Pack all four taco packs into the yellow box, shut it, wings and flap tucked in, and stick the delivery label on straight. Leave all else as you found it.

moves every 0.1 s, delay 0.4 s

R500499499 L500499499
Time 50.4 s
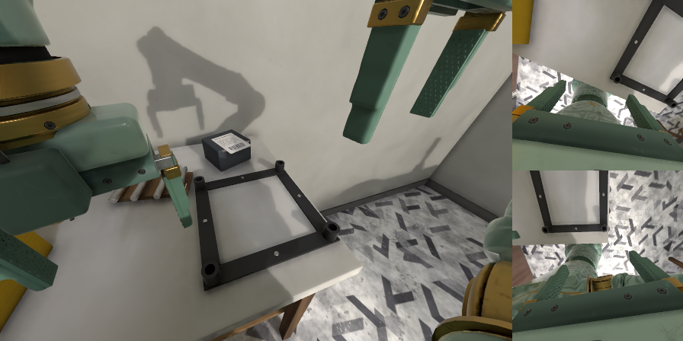C537 R536517294500600500585500552110e595501312 L469543277500600500585500552110e408500239 E469537

hold
R501496499e502496497 L501496499e501496498
R501492499e503491495 L501492499e502491496
R501488498e504486493 L501487498e503486494
R501485497e504483492 L501485498e504484493
R501482498501500500500e505479490 L500482499501500500500e505481493
R501479499e506475488 L500479499e505478492
R501475499e507471486 L501475499e507475491
R501473498e507469483 L501473499e508473490
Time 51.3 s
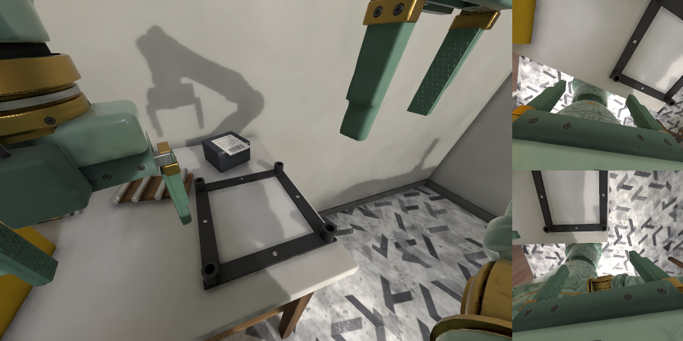C537 R535517295500600500585500552110e595499311 L468542278500600500585500552110e408498239 E469537

R500473499500500501500e506470484 L500473499e508474491
R500475499e505471486 L500475499e507475491
R501475496501500501500e505472487 L500476499500500501500e507475492
R504474493502500501500e506474488 L500477499e507476492
R506470490503500502500e507474487 L500476499e506476492
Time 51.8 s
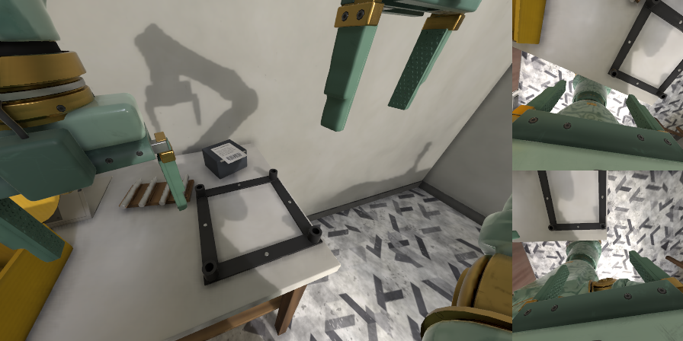C537 R532516300500600501585500552110e595496309 L465541283500600501585499552110e408497239 E469537

R507470489503500502500e508474487 L500476500e506475492
R507470489503500501500e508474487 L501476500e506476492
R507471489503500501500e507474488 L501477499e506476493
R506470489503500501500e507474488 L500477500e506476493
R506470489502500502500e507474488 L500476500e506475493
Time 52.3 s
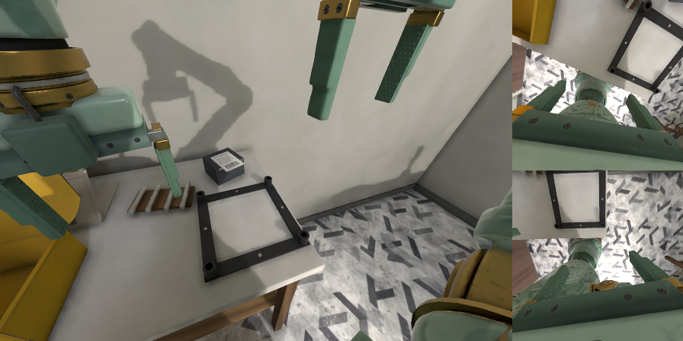C537 R530515303498600503585500552110e594496309 L461542288500600501585500552110e408498241 E469537

R506470490502500502500e507475488 L500475500e506475493
R506472491502500501500e507475489 L500477499e505476493
R506472490503500501500e506475489 L500477499e505476494
R505471490e506475489 L500476500e506476494
R505472491502500501500e506475490 L500477500e505476495
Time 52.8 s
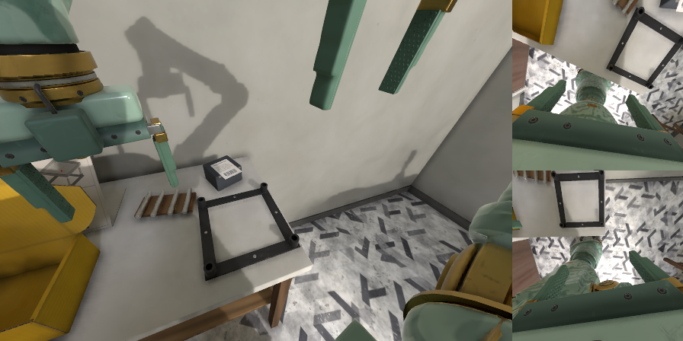C537 R530513303495600508585500552110e595495308 L458542294500600501585500552110e408498243 E469537

R506472491502500501500e506475490 L500477500e505476495
R506472491502500501500e506475490 L500476500e505476495
R505471491502500501500e506475490 L500475500e505476495
R505471492502500501500e505475491 L500476499e505476495
R504472492502500501500e505475491 L500477500e505476495
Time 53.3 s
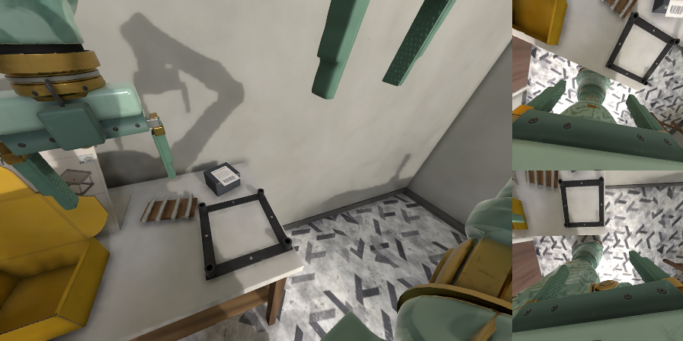C537 R530511303493599512585500552110e596492306 L455543299500600501585500552110e408497245 E469537

R504473493502500501500e505476492 L500477500e505476496
R504474493e505476492 L500477500e505477496
R505473493501500501500e505476492 L500476500e505476496
R504472493502500501500e505476492 L500476500e505476496
R504472493e504476493 L500476500e504476497
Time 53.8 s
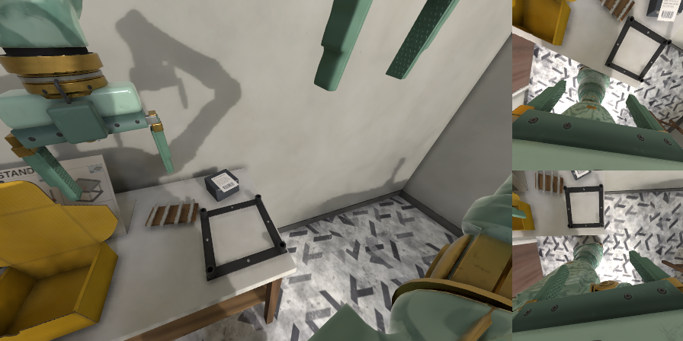C537 R531509303491598515585500552110e596493306 L453543303500600501585500552110e408498247 E469537

R503473493501500501500e504476493 L499477500e504477497
R503475494501500501500e504477494 L499478500e503478497
R503475495e504477494 L500478500e503478497
R503475495501500500500e503477494 L500477500e504477498
R503474495502500501500e503477495 L500477500e504477498
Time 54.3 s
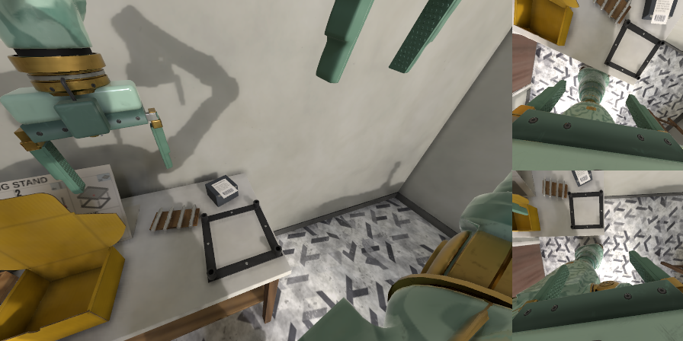C537 R531507303489598518586500552110e596493305 L451543306500600501585500552110e409498248 E469537

R503476495e503478495 L500478499e503478498
R502479496e503480498 L500481499499500499500e502479499
R502483497e503481500 L500484500e501481499
R501487498e502485500 L500488501500500500500e501485500
R501490499501499500500e501491499 L500492500e501491500
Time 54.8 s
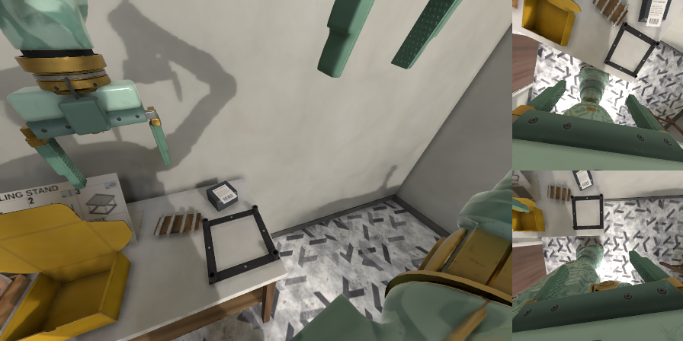C537 R531506303487597520585500552110e597491305 L449544309500600501585500552110e409497249 E469537

R501494499e500495499 L500495500e501496499
R500497499
hold
hold
L500499499
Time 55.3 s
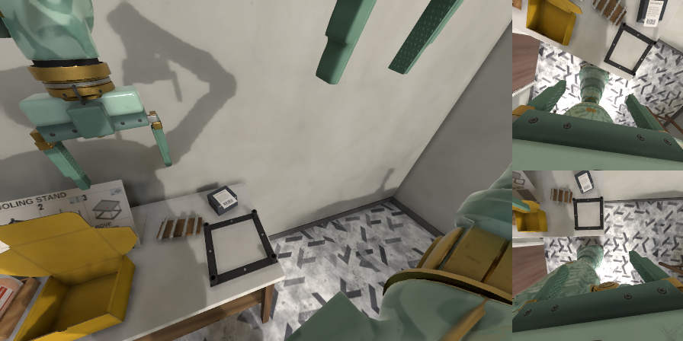C537 R531507303487597521585500552110e597493306 L448546311500600500585500552110e409499250 E469537

hold
E507502
E530509
E563520
E595531
E613537
E611536
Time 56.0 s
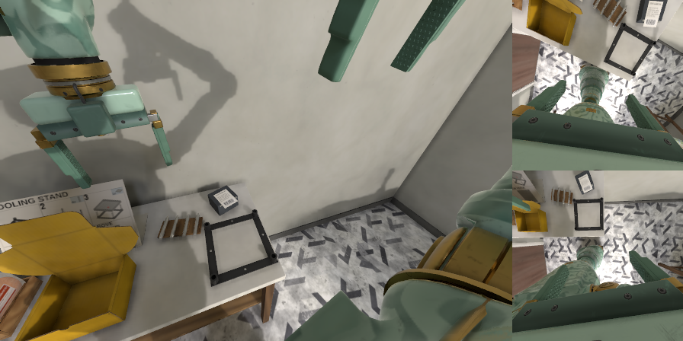C537 R531507303487597521586500551110e598493305 L449545311500600500586500551110e409499252 E470537

E589528
E555517
hold
hold
hold
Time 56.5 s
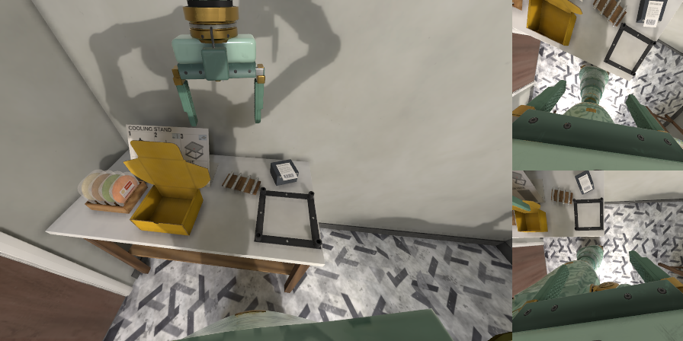C547 R564504280500597525600500501110e622490248 L497542329500600500600500501110e432496298 E500547

hold
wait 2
B500501500
B500505498
B501512496
B502521494
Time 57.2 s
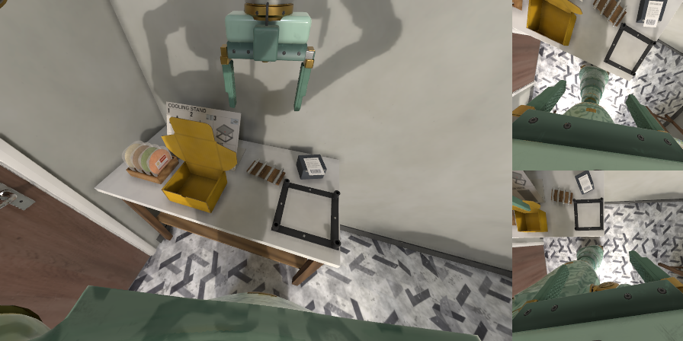C548 R568503275502597525600500492110e622489237 L506542330500600500600500491110e438495305 E506549

B502529491
B503536489
B504542487
B504548485
B504553483
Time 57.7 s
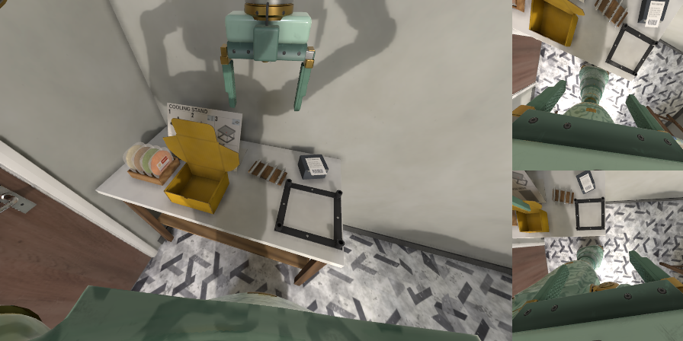C548 R568504275502597525600500492110e622490237 L506542330500600500600500491110e438495304 E506549

B505557482
B505559482
B505561481
B505561481
B505560481
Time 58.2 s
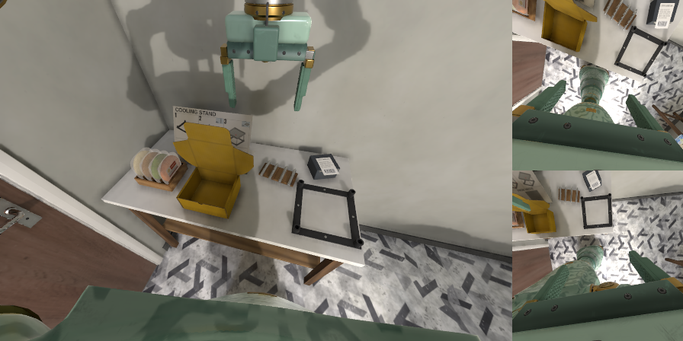C548 R568503275502597525600500492110e625489238 L506542330500600500600500491110e440495304 E506549

B505558482
B505555483
B504550485
B503545486
B503538488
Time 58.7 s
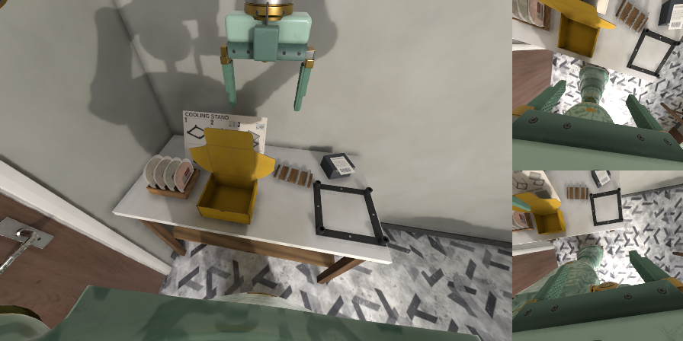C548 R568503275502597525600500492110e623489237 L506542330500600500600500491110e439495305 E506549

B503531490
B502524493
B501516495
B500508497
hold
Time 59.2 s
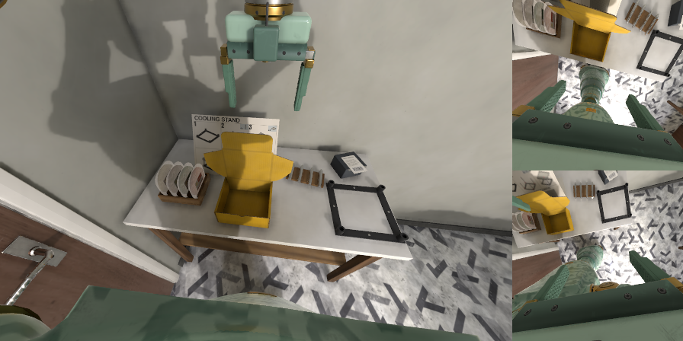C548 R568503274503597525600500492110e625489237 L506542330501600500600499491110e440495304 E506549

hold
hold
hold
hold
hold
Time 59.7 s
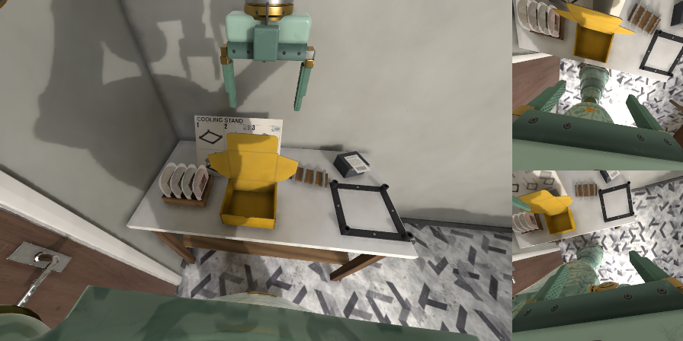C548 R568503275502597525600500492110e622489237 L506542330500600500600500491110e438495305 E506549

hold
hold
hold
hold
R497507511488506507500 L493504502496494496500
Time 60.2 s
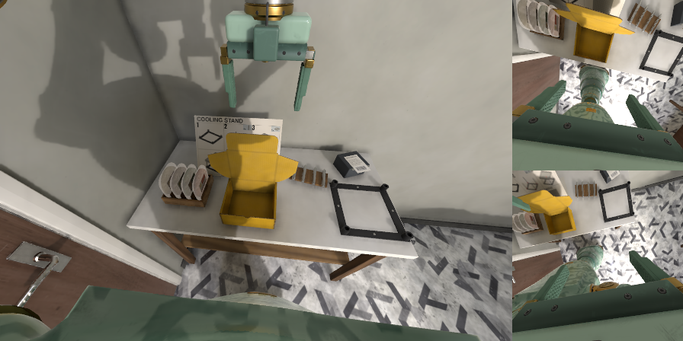C548 R568503275502597525600500492110e622489237 L506542330500600500600500491110e438495305 E506549

R495515523477512514500 L488507504492488493500
R494520532471516516500 L484510507490486491500
R494521533470516515500 L483511508490485491500
R495523531471517514500 L483510504490485492500
R495524529475517513500 L484510502489484491500
R490521530490512512500 L486514503484478487500
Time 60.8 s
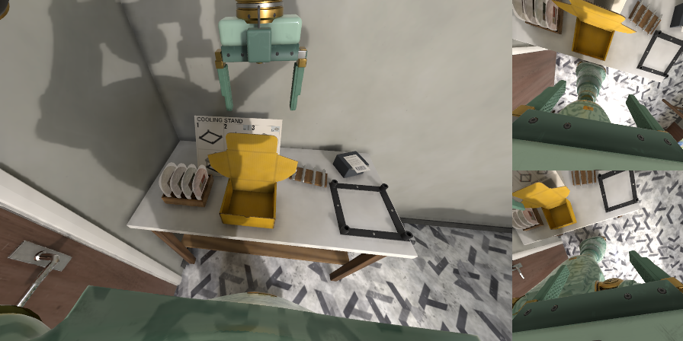C548 R567506279494599509598507483110e622491244 L503543331506600495600494500110e434498307 E506549

R482518533506507512500 L488519507480473483500
R475515534513506513500e506516508 L490521508478471481500
R473512532512509516500 L493520506478471482500
R474509531509512519500 L497519505478471483500
R476508530506513522500 L501518505477472484500
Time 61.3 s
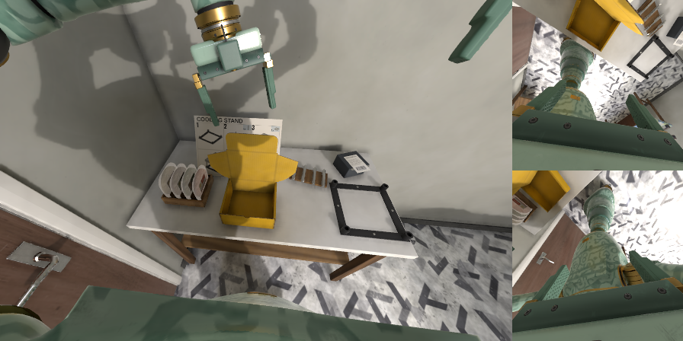C548 R563518295468590472586516452110e622500261 L495549333527594480592480532110e418510309 E506549

R476507529503515523500 L503517505476473485500
R476506528499516524500 L504517505475474486500
R477504527496517526500 L504517505474474486500e481530486
R479503526493518527500 L504516505473475487500
R482502526490519527500 L504517505472475487500
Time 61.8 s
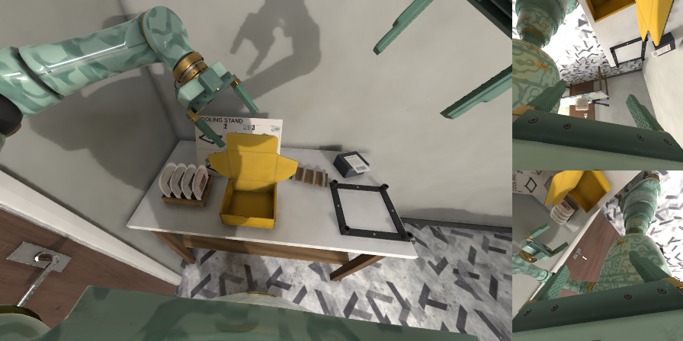C548 R549525314436577495565550442110e627513266 L492561338571565472550481584110e399537305 E506549

R484502525487520528500e507522497 L503517506471475488500
R486502525484520528500 L501517506469476488500
R488502524482520528500 L500518506468476489500
R491503523480519529500 L499519506467476489500
R492504522478519529500 L499519507466476489500
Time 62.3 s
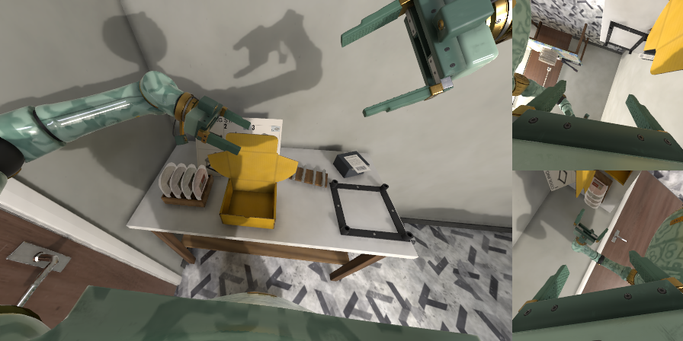C548 R538528328410542512517558420110e631526267 L494570341593535487506520598110e390552297 E506549

R493508522476519528500 L499519506465477489500
R493512521475518526500 L499520505465477489500
R493516520475518525500 L498521505465477489500
R494519519474518524500 L496523505465478489500
R495522517474518524500 L495524503464478490500
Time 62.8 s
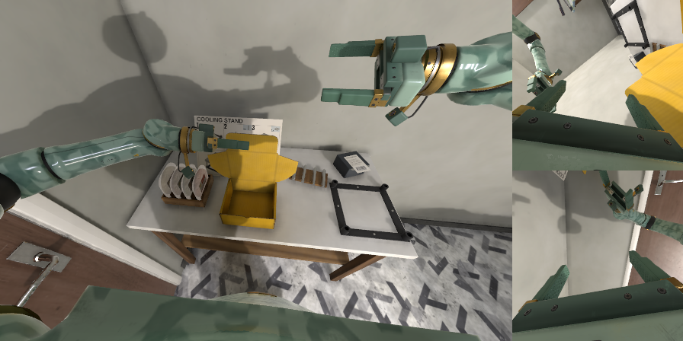C548 R532530341407504536465519408110e632538268 L494580345598515514480573565110e386562289 E506549

R496523515474518524500 L495524502464478490500
R498524514474518524500 L495525501465479491500
R500525512474518523500 L494526499466479491500
R502525509474518523500 L492525498467479492500
R503525507474518523500 L491525496467479492500
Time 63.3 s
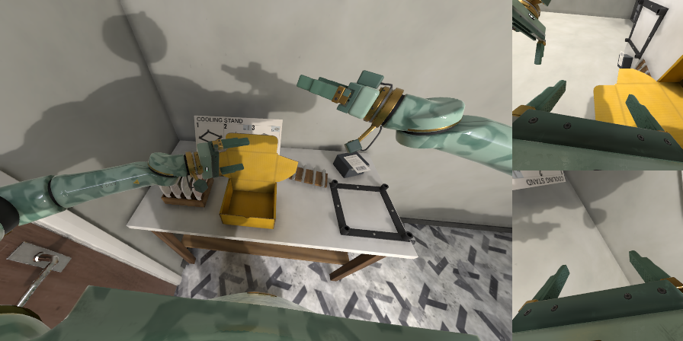C548 R529541352425492565444457429110e628553272 L492591347589514544485599499110e385570283 E506549

R504526505474519523500 L491525494468479493500
R505528503474519523500e477531509 L490525494469478493500
R505529500474520523500e476530508 L488525496469477493500
R507532498472521522500 L487525499469475493500
R512537502471524521500 L485524505469472494500
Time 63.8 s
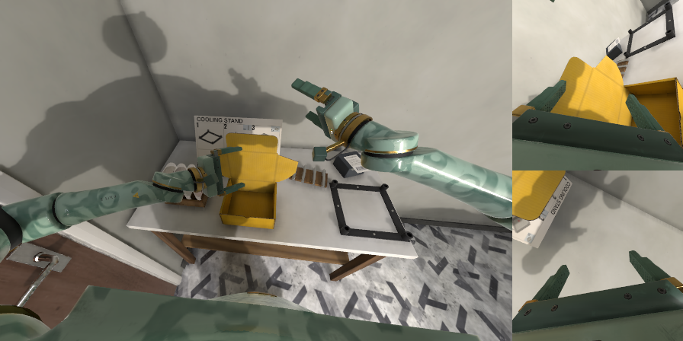C548 R530555358451504587457412479110e619568277 L489605346572533560513580441110e386577280 E506549

R517545507469526519500 L482523510469469494500
R521548509466528518500 L480522514470467494500
R523550507464529518500 L479522515470466495500
R519555500462528518500 L479519513472467496500
R513558492461524517500 L480516510474469496500
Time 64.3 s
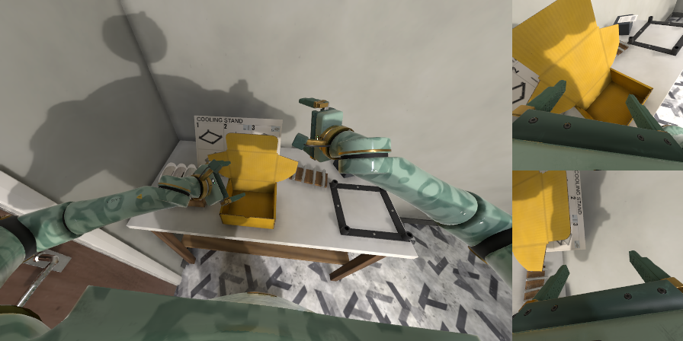C548 R535574359478537590497407537110e607581281 L482618346550560562554534423110e390583280 E506549

R504551486464519515500 L483513506477473496500
R497542483468514514500 L485511503479477497500
R491534481470511514500 L487508500481480497500
R489528481473509513500 L489506499484482497500
R492515488483505508500 L494504499490489498500
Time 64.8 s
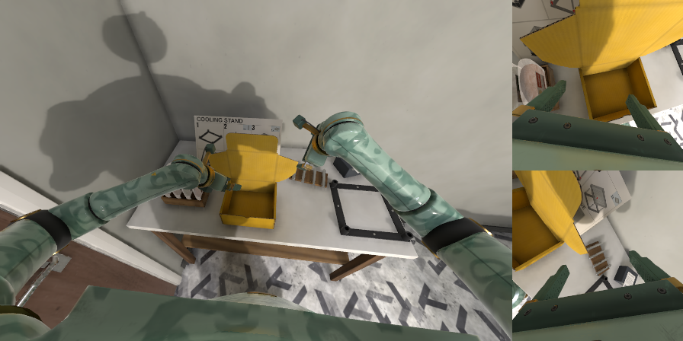C548 R543600360494581559544449574110e597586284 L472627352527583549589497455110e397586285 E506549

R497505495 L498501500496496500500
hold
hold
hold
hold
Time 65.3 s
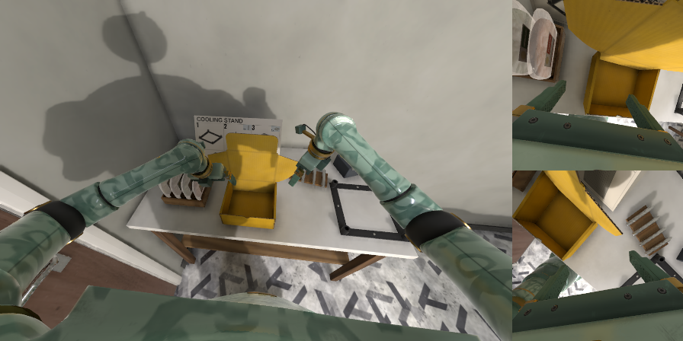C548 R540617352482597515564500577110e591586287 L466632352520593529598482491110e401584289 E506549

L489500508500500502460
L477500517501500504460
L466499526501500506460
L461499530501500507500
L459498532501500508460
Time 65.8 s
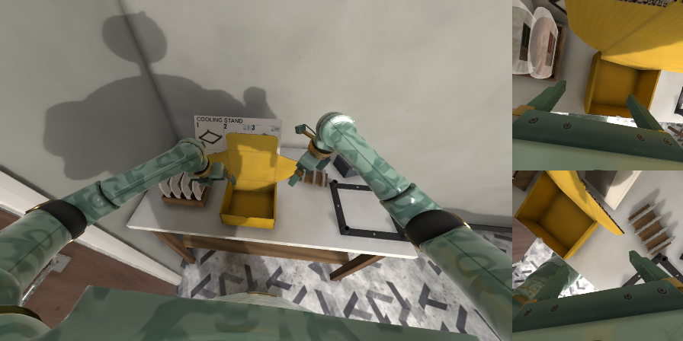C548 R540617352482597516564500577110e591586287 L465632354518594529598483491110e401584290 E506549

L460499531501500507465
L466505526501500506500
L475513520501500505500
L487522511
L495527503
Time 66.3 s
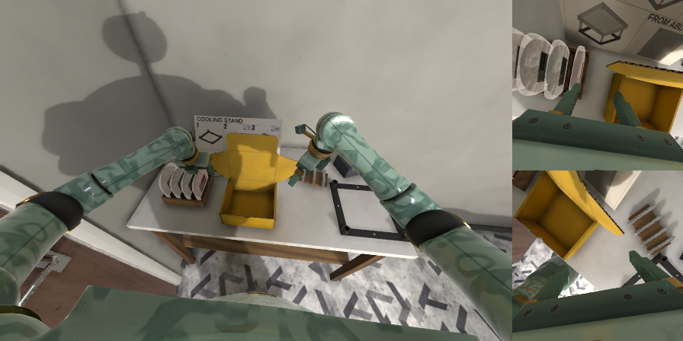C548 R540617352482597516564500577110e591586287 L447632367508595530599494491046e399580292 E506549

L500527499
L501522499
L500513499
hold
hold
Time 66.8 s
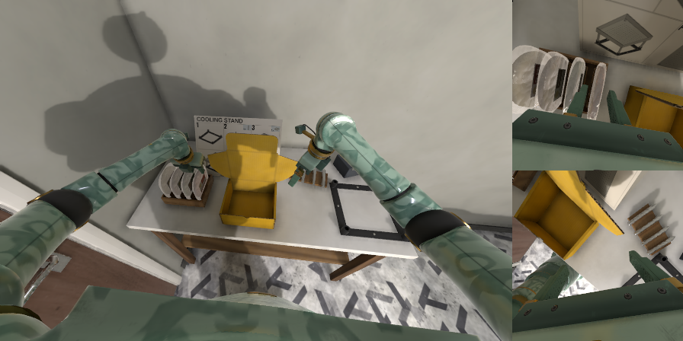C548 R540617352482597516564500577110e591586287 L438642374503595530600499491037e403582293 E506549

hold
hold
L500499500500500500464
hold
hold
hold
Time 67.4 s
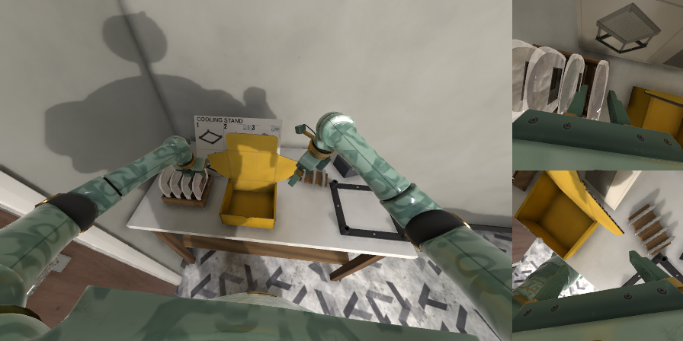C548 R540617352482597516564500577110e591586287 L438646374503595531600500491037e404583293 E506549

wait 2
L501497499
L501487500
L500474500
L500462500
L499457499
L500462500
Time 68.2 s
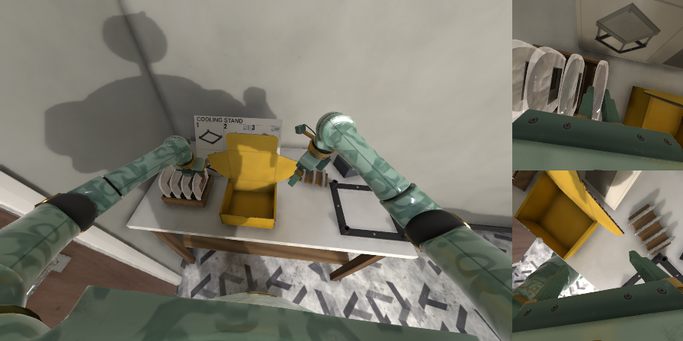C548 R540617352482597516564500577110e591586287 L438645374503595531600500491015e404583293 E506549

L500473500
L500486500
hold
hold
hold
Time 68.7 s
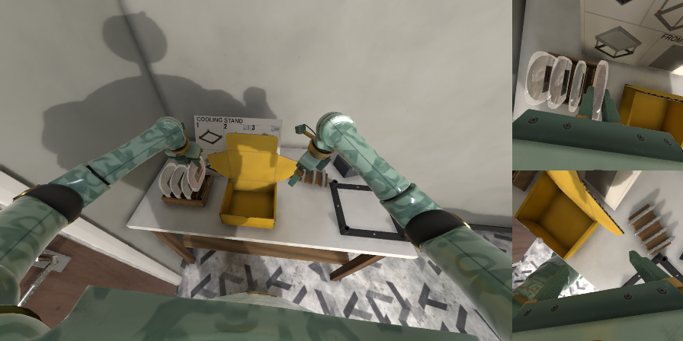C548 R540617352482597516564500577110e591586287 L438627374503595531600500491015e400577294 E506549

L501495484500500499500
L505491469500500496500
L519489461499499488500
L537490463497499479500
L555496475496500473500
L566504487496500471500
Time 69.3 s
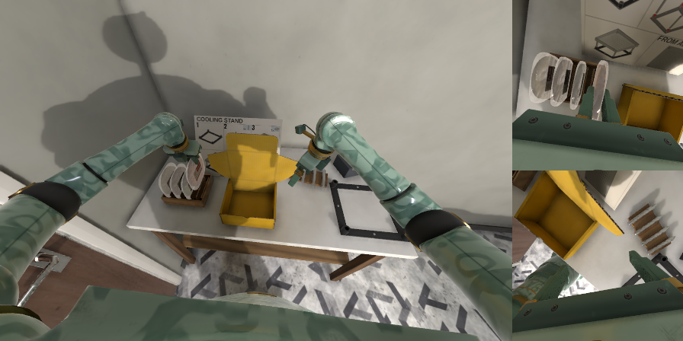C548 R540617352482597516564500577110e591586287 L438625372504595531600499491015e398576293 E506549

R500500500 L569515493497500475500
L566522494498500480500
L563527493499500484500
L559528493499500486500
L546528494499500489500
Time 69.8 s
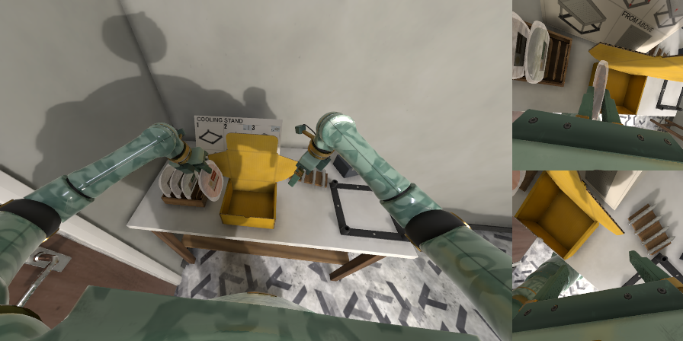C548 R540617352482597516564500577110e591586287 L463623358541587527591460493015e396583287 E506549

L531527496500500493500
L518529497500500496500
L510529498
L506528499
L504524499
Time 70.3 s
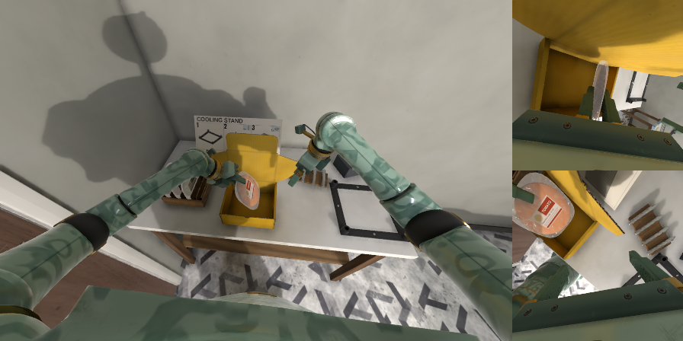C548 R540617352482597516564500577110e591586287 L490638356560575525579439493015e412596286 E506549

L502514499
L500505499
hold
hold
hold
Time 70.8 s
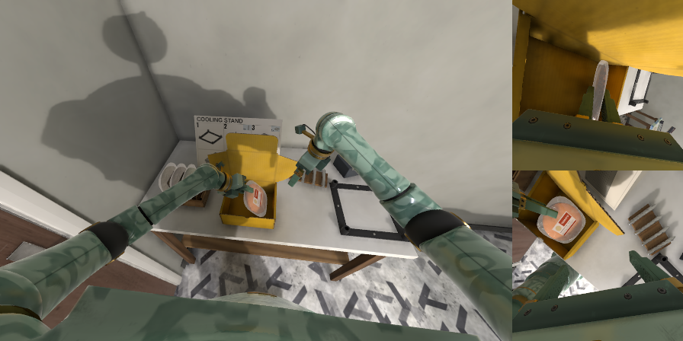C548 R540617352482597516564500577110e591586287 L495652355562574525578437493015e418600284 E506549

hold
L500498499
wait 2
L500499499500500499500
hold
L500500500500500500540
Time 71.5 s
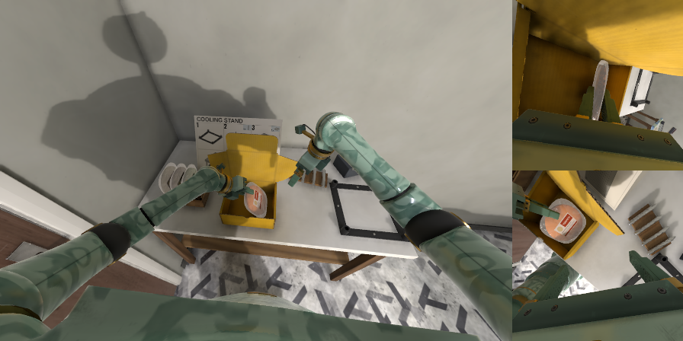C548 R540617352482597516564500577110e591586287 L495652355562574526578437493015e418600284 E506549

L500501500500500501540
L499505499501500503540
L498512499501500510540
L496519500502500518540
L493521501503500522519
L491521501503500524500
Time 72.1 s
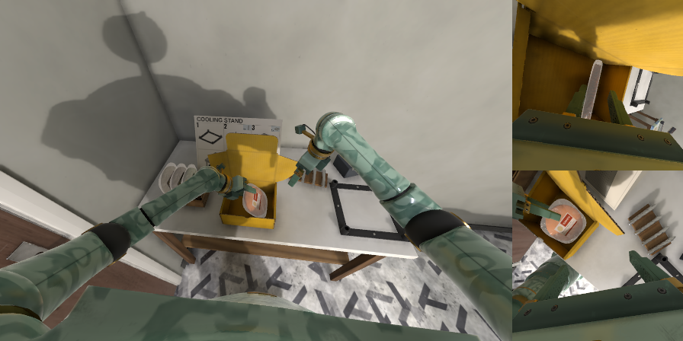C548 R540617352482597516564500577110e591586287 L495652355562574526578437493053e418600284 E506549

L490520501502500524500
L490517501502500523500
L491502501502500519500
L494483501502500513500
L497464500501500507500
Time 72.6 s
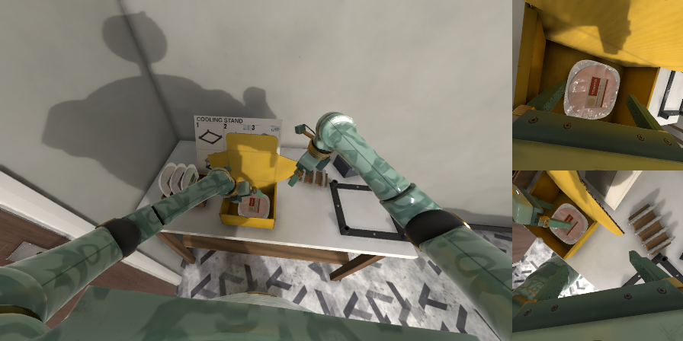C548 R540617352482597516564500577110e591586287 L492662355538588528593463492110e424600287 E506549

L497452499
L491446500500500500500
L481449500500500498500
L463460499499500497500
L447471498499500496500
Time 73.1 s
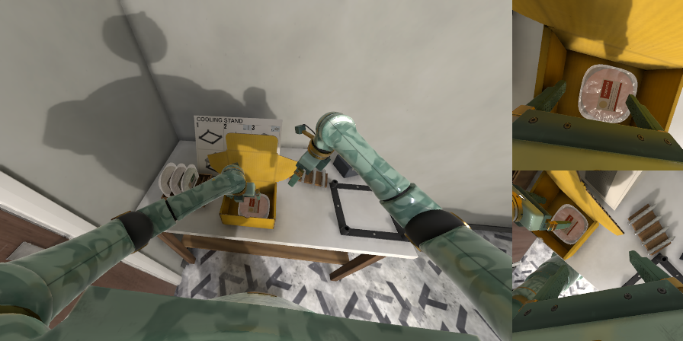C548 R540617352482597516564500577110e591586287 L489659356511595530599491491110e429598291 E506549

L440479498498500496500
L443482498498500496500
L456485498499500496500
L470489498
L485494499
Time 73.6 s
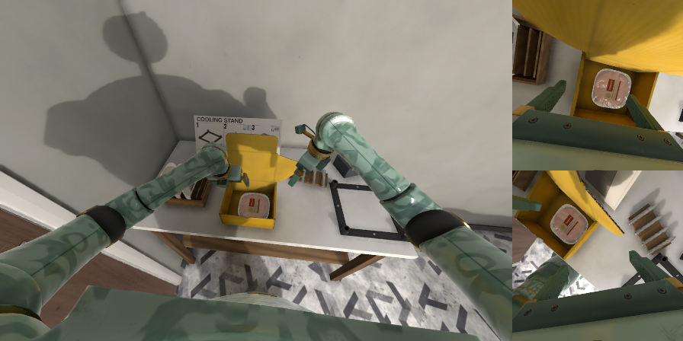C548 R540617352482597516564500577110e591586287 L472635355515594531599487491110e408591289 E506549

hold
hold
L500500500
hold
hold
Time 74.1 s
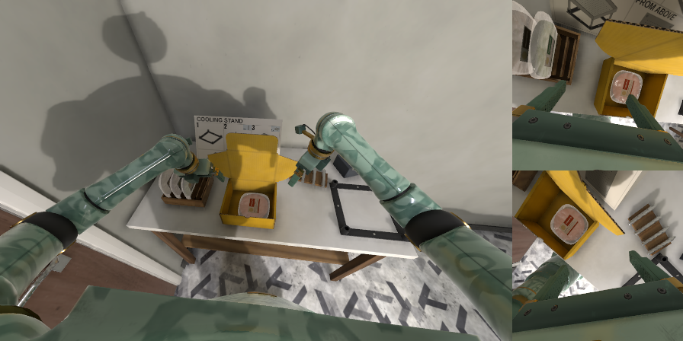C548 R540617352482597516564500577110e591586287 L455629354519594530598483491110e397586284 E506549

hold
L499500499
hold
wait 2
L489500508500500502460
L477501517500500504460
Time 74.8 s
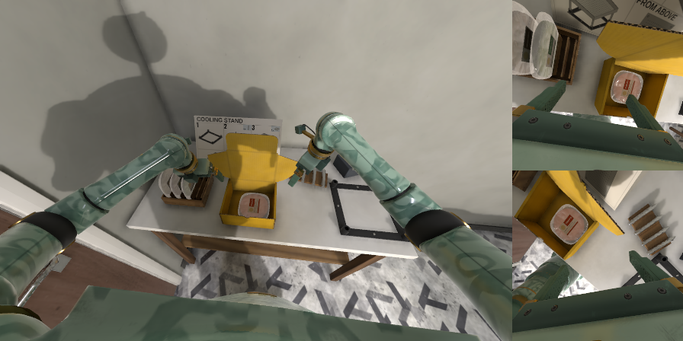C548 R540617352482597516564500577110e591586287 L454629354519594530598483492110e397586284 E506549

L466502525501500505460
L461503528501501507466
L458502530501501508500
L459503530501500508500
L466508525501500506500
